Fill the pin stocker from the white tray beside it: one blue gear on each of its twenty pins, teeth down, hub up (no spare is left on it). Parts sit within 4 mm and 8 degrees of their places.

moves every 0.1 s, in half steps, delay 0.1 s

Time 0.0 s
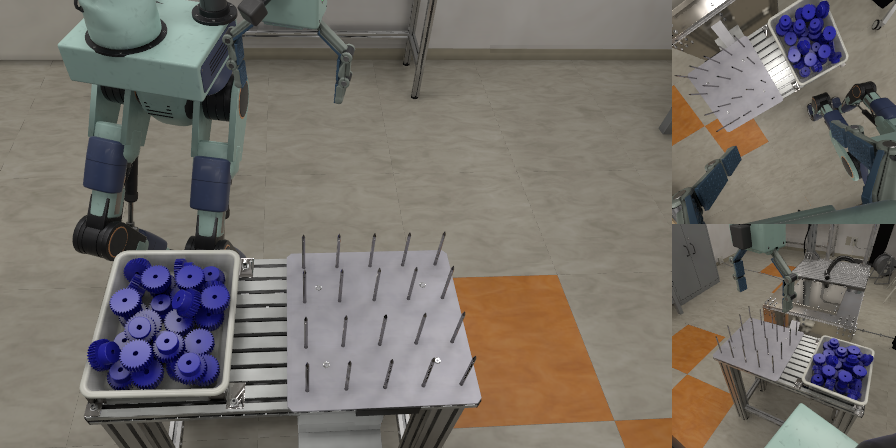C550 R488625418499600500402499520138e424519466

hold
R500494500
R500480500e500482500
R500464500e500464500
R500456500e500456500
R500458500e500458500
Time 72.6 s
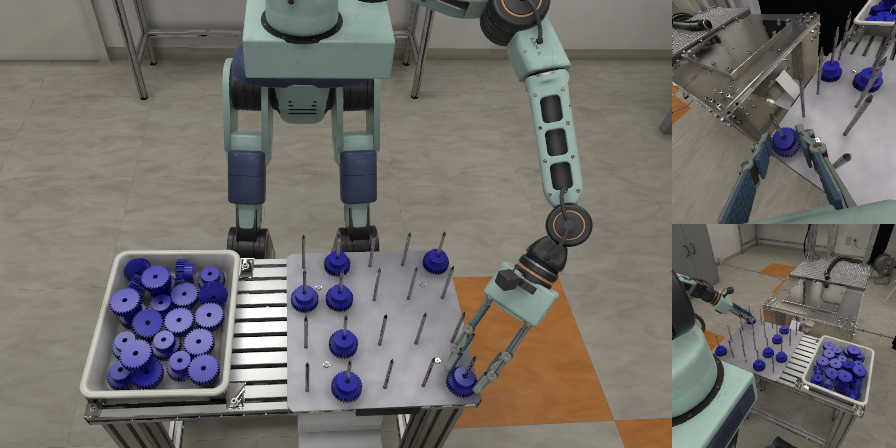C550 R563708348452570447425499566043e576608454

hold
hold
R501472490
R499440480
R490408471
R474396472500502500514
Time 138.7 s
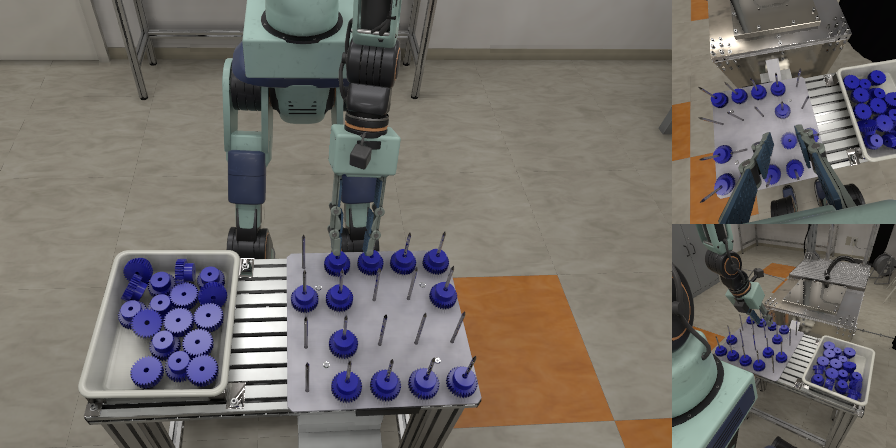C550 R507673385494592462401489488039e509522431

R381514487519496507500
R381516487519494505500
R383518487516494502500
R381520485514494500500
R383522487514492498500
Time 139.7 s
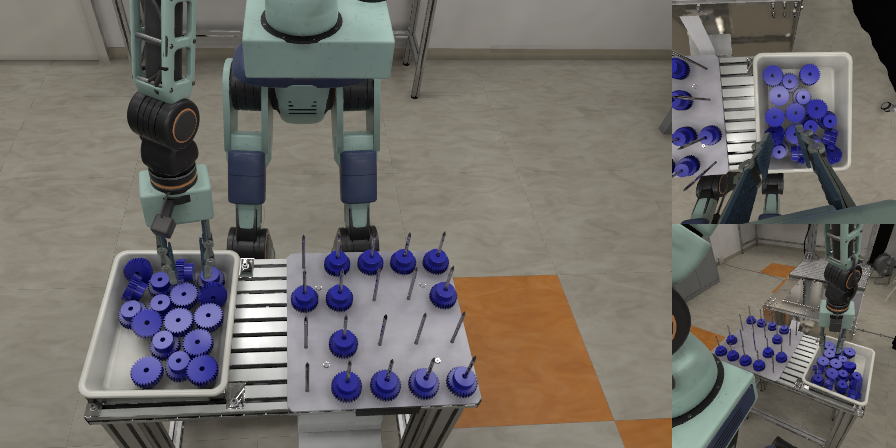C550 R446684378498599489404495472039e465533420

R387538486514494498500
R397544489512494500500
R430556492508496501500
R461564498504498501500
R488546498
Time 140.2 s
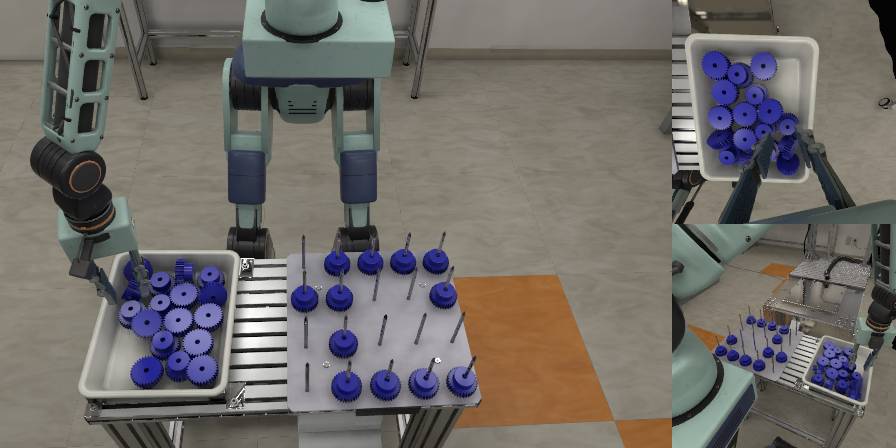C550 R420699376501600501406501467039e447554413

R498520498
hold
hold
hold
R500518500
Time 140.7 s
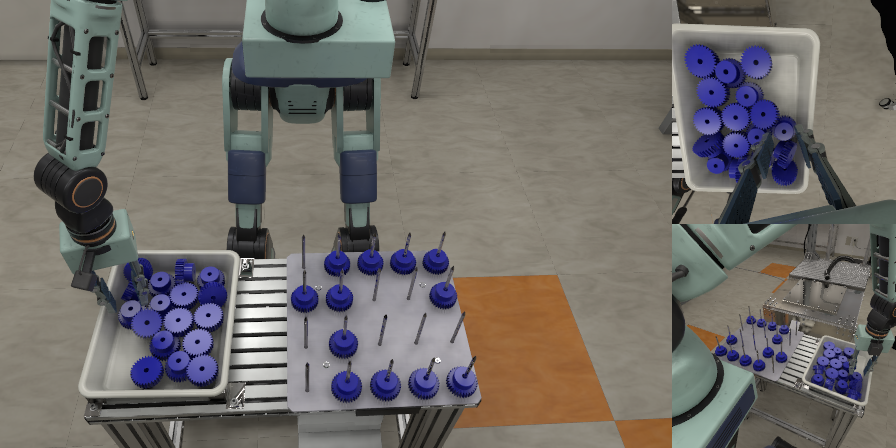C550 R420702375500600501406500467039e447556412

R500534498
R502536500
R502526500
R500514500
hold
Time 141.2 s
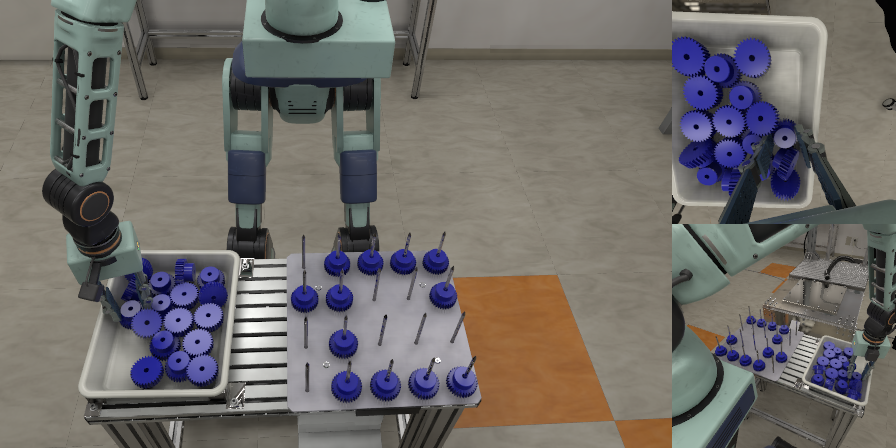C550 R420708375500600501406500467039e445562410

R498504500500500500485
hold
hold
hold
hold
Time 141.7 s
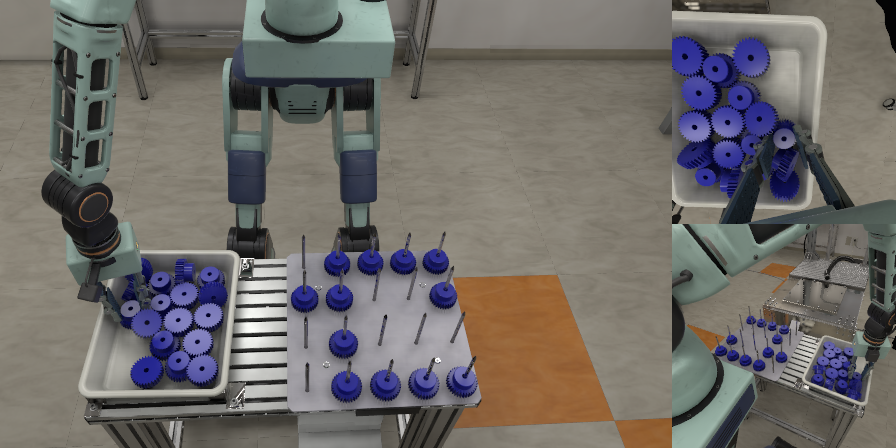C550 R419709375500600501406500467033e445562410

hold
hold
hold
R499500504
R496496511
R496474517
